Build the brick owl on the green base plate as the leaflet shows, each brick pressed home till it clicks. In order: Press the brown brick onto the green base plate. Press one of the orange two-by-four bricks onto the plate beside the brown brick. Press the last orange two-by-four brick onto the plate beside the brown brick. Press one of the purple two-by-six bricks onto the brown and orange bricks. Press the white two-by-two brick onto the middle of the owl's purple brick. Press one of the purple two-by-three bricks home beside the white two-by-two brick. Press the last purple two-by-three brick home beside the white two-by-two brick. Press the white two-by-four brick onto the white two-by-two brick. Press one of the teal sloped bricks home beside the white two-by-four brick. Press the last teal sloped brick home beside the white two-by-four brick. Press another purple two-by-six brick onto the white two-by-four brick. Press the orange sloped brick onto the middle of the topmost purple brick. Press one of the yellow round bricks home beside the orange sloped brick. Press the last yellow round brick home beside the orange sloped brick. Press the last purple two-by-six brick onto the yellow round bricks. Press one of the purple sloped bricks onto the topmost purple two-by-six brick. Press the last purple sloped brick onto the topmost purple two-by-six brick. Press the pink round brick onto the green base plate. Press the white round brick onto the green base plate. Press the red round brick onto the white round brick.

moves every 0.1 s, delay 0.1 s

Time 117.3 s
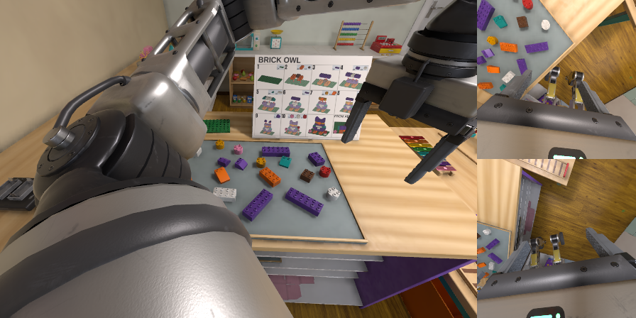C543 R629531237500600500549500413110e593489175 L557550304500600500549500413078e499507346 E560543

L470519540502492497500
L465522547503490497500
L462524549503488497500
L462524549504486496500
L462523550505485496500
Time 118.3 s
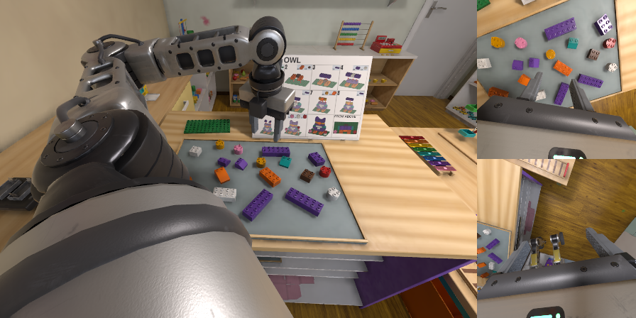C543 R629531237500600500549500413110e594489175 L520573353510598515583500445054e443531345 E560543

L462523551507483497500e474515480
L462522551507483497500
L461522551506483498500
L461523551506484499500
L461523551507485499500
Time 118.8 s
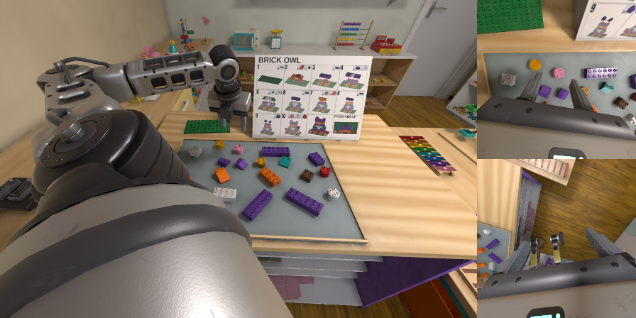C543 R629531237500600500549500413110e594489175 L499586381508595530597500474054e429537335 E560543

L461523551506486499500e498501498
L462523550506488499500e503504502
L466522546505490500500
L471520539504492500500
L481516527503495500500
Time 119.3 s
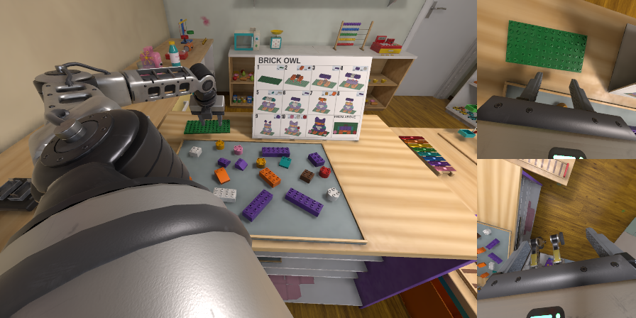C543 R629531237500600500549500413110e594489175 L478599408500592540600500498054e428537334 E560543

L490510516
L497505508501499500500
L500501503
hold
hold
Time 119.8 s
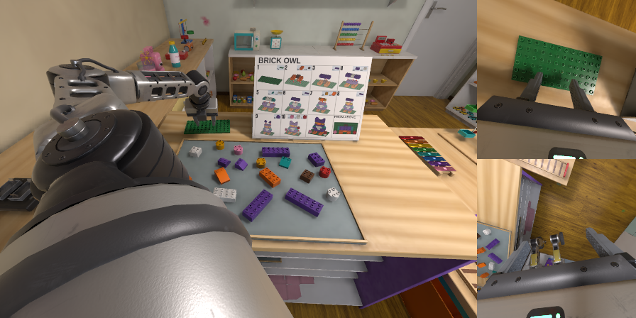C543 R629532237500600500549500413110e594489175 L471605416498591542600500503054e431536337 E560543

L502504501
L503508501500500499500
L502511500
L501511500
L500509500
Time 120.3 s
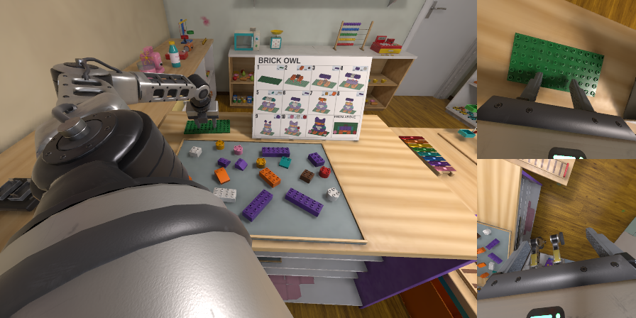C543 R629531237500600500549500413110e594489175 L472608416499591542600500503054e432536338 E560543

L500507499
L499504496500501500500
L499502492500503500500
L498501487500505500500
L497501483500506500500
